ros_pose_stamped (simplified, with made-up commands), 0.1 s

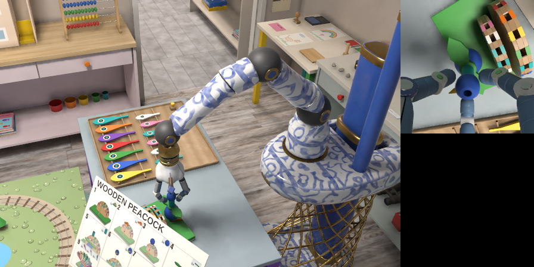R 569 42 138, -2 0 -100, 71 -71 -2, 36, tips 0 -26 147, 22 13 147, -22 13 147. Base. Camera 836 960 1140, -29 -73 -62, -94 35 2
pose: {position: {x: 0.5686, y: 0.0423, z: 0.1376}, orientation: {x: -0.923, y: -0.384, z: 0.010, w: 0.006}}
gripper: {position: 0.0359}
thumb: {thumb_x: 0.0000, thumb_y: -0.0260, thumb_z: 0.1467}
index: {index_x: 0.0223, index_y: 0.0131, index_z: 0.1470}
middle: {middle_x: -0.0223, middle_y: 0.0132, middle_z: 0.1465}
base: {forward: 0.0000, left: 0.0000, turn_left: 0.000}

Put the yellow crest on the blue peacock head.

pose: {position: {x: 0.5687, y: 0.0424, z: 0.1414}, orientation: {x: -0.923, y: -0.384, z: 0.010, w: 0.005}}
gripper: {position: 0.0361}
thumb: {thumb_x: 0.0000, thumb_y: -0.0254, thumb_z: 0.1466}
index: {index_x: 0.0221, index_y: 0.0131, index_z: 0.1470}
middle: {middle_x: -0.0216, middle_y: 0.0131, middle_z: 0.1465}
